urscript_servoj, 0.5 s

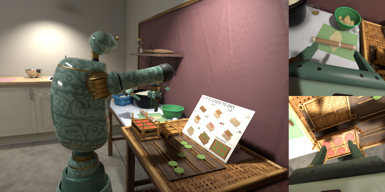R joints 111 7 -104 90 -106 94 57, 460 19 213, -1 -2 -100, -9 -100 2, 66. L joints 39 98 -52 136 39 -50 -90, 461 403 203, 77 4 -64, 5 -100 -1, 110. Torso joints 290. Base. Camera -45 -1102 563, 35 91 -21, 93 -35 3
servoj([1.9410, 0.1241, -1.8125, 1.5716, -1.8438, 1.6471, 0.9888]) # right
rq_move(103) # right
servoj([0.6776, 1.7044, -0.9125, 2.3652, 0.6730, -0.8808, -1.5739]) # left
rq_move(0) # left
set_torso([0.290])
set_base([0.000, 0.000, 0.0000])

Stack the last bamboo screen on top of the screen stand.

servoj([1.9466, 0.1080, -1.8198, 1.5448, -1.8347, 1.6477, 0.8927]) # right
servoj([0.6776, 1.7048, -0.9128, 2.3648, 0.6724, -0.8789, -1.5743]) # left
set_base([0.000, 0.000, 0.0004])
